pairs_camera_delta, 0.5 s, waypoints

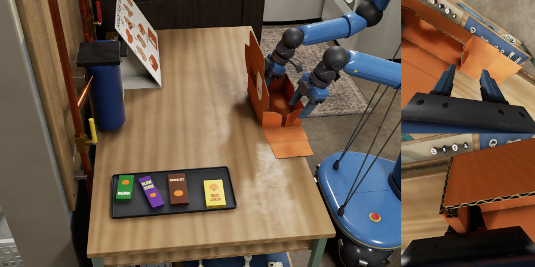R 232 -178 1794, -43 73 54, 15 64 -75, 13. L 324 -83 1555, -36 64 69, 38 77 -51, 52. Base. Camera 1822, 1 -76 -65

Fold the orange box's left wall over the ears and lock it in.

R: position x=-1 y=+4 z=+3 rotation rx=-0.2 ry=-0.4 rz=+0.9 grip=-9 | L: position x=+56 y=+40 z=-28 rotation rx=+25.5 ry=-9.2 rz=-21.0 | base forward=+0 left=+0 turn_left=+0.0
